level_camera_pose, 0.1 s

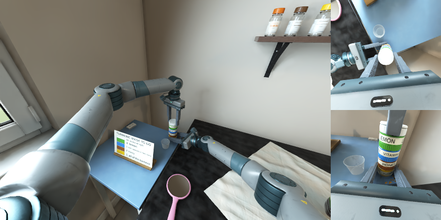R 52 599 655, -70 35 62, 66 0 75, 57. L 51 475 655, 0 100 0, -73 0 68, 56. Base. Camera 616, 0 51 86, 100 0 0
R513650414430535562566500575057 L513619414500600500427500568056 B500500500

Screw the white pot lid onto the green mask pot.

R513650414429535561566500576046 L513619414500600500427500569048
